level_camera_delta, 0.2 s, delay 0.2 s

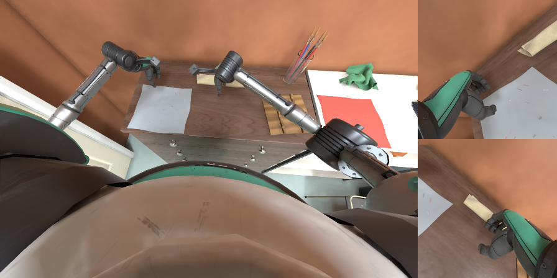R 41 478 436, -1 100 -1, 2 1 100, 40, tips 15 19 124, 21 74 125, 4 74 125, -12 74 121, -28 77 109. L -244 484 491, 0 100 -1, -12 -1 -99, 40, tips 15 -19 124, 21 -74 125, 4 -75 125, -12 -75 121, -28 -77 109. Base. Head 9 66. Camera 720, 0 92 38, 100 0 0

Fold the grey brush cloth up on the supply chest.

R430510479500505500500t500500500i500500500m500500500r500500500l500500500 L453510467500500500501t500500500i500500500m500500500r500500500l500500500 B500500500 E499500
